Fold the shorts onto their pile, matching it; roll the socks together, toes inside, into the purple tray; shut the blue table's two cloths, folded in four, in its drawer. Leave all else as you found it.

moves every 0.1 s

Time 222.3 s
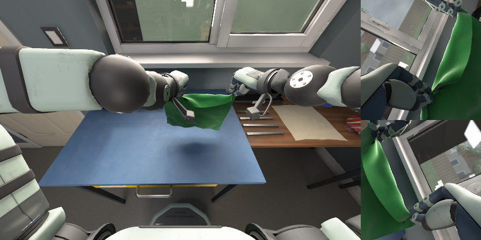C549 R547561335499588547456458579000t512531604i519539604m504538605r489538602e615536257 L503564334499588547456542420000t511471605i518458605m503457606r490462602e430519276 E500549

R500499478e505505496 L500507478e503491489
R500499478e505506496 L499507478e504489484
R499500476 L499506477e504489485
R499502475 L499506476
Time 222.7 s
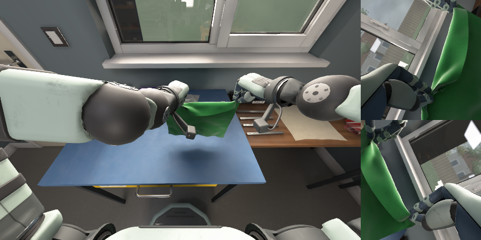C549 R547561325500588547456458579000t512531604i519539604m504538605r489538602e617538255 L503567325499588547457542420000t511471605i518458605m503457606r490462602e431515271 E500549

R499505477 L499506476
R499507481 L499507480
R499511490499500500500 L499511490499500500500
R499514500497500500500 L499514500498500500500
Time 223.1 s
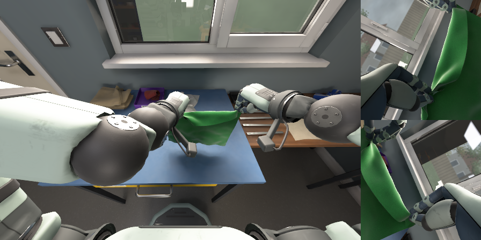C549 R547564318500588547456458579000t512531604i519539604m504538605r489538602e618540252 L503571318499588547457542420000t511471605i518458605m503457606r490462602e433512269 E500549

R499518508496500500500 L499517509496500500500
R499518512497500500500 L499518513496500500500
R499517513497500500500 L499517514497500499500
R499514514497500500500 L499515513498500499500
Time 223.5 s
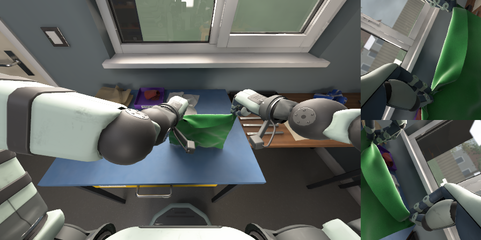C549 R547572322500591542456462581000t512531604i519539604m504538605r489538602e618541255 L503578322499591542457538418000t511471605i518458605m503457606r490462602e434516274 E500549

R499513514497500500500 L499513514497500500500
R499513515497500500500 L499513516497500500500
R499513516498500500500 L499513516497500500500
R499513517498500500500 L498513517498500500500e497515517
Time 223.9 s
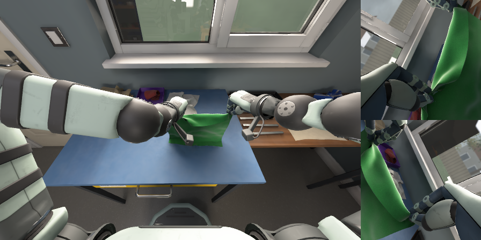C549 R547578329500592538456466583000t512532604i519539604m504538605r489538602e617542259 L503584329499593538457534416000t511471605i518458605m503457606r490462602e433520280 E500549

R499513517497500500500 L499513516498500500500
R499513516497500500500 L499513516497500499500
R499513515497500500500 L499513516497500500500
R499513515497500500500 L499513516497500500500
